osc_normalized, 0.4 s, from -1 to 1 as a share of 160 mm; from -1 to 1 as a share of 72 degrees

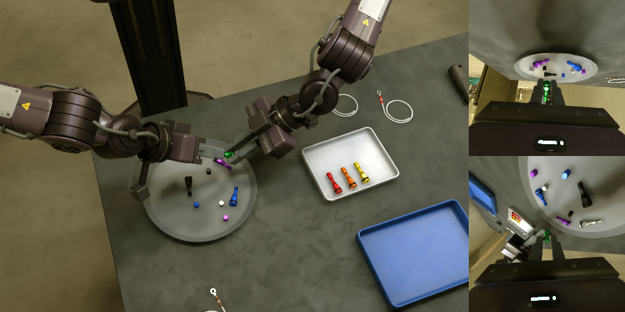R 440 32 97, -1 74 -68, -65 -52 -55, 17. L 440 73 69, 0 -77 -64, 100 0 0, 15. Base. Camera 837 -70 824, -45 17 -88, 32 95 1

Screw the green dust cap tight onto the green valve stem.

[-0.001, -0.003, -0.001, 0.010, -0.523, 0.484, 0.69, 0.000, 0.000, 0.000, 0.000, 0.000, 0.000, 1.00, 0.000, 0.000, 0.000]
